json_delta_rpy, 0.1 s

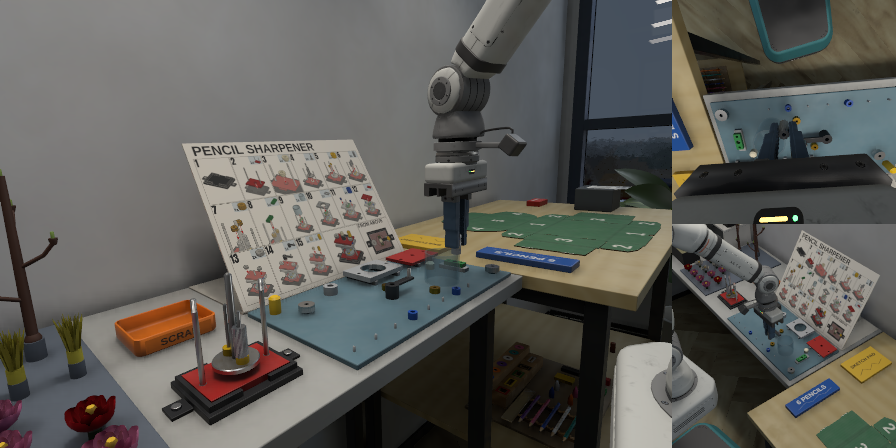R 387 -147 96, 1 -1 -100, 18 98 0, 14. Camera 184 458 245, 57 -80 -19, -82 -58 -5

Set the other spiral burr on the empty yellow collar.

{"arm": {"position": {"x": 8.2, "y": 20.8, "z": 7.9}, "grip": 0.00}}
